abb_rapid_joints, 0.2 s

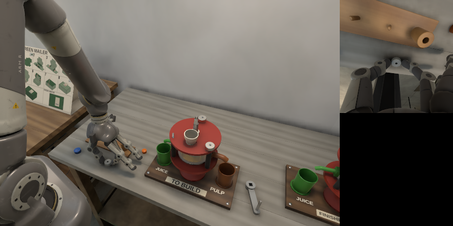R joints -25 22 2 138 -15 37 88, 332 128 26, -16 -12 -98, 42 -91 4, 28, tips 0 -28 176, 30 124 157, 0 24 178, -30 125 157. Torso joints 703. Base. Camera 96 -404 658, 60 51 -61, 63 -78 -3
MoveAbsJ [-24.8,22.3,2.3,137.5,-14.8,37.0,87.9], vmax, fine, tool0;
g_MoveTo 28.4;
Set_thumb [0.0,-27.5,175.6];
Set_index [30.3,124.3,156.8];
Set_middle [0.0,24.2,178.0];
Set_ring [-30.3,124.6,157.0];
Set_torso [703.3];
Set_base [0.0,0.0,0.0];

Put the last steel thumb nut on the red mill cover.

MoveAbsJ [-25.1,22.5,2.1,137.5,-15.0,36.9,88.3], vmax, fine, tool0;
g_MoveTo 8.9;
Set_thumb [0.0,-26.5,175.6];
Set_index [30.3,124.4,156.7];
Set_middle [0.0,22.2,178.0];
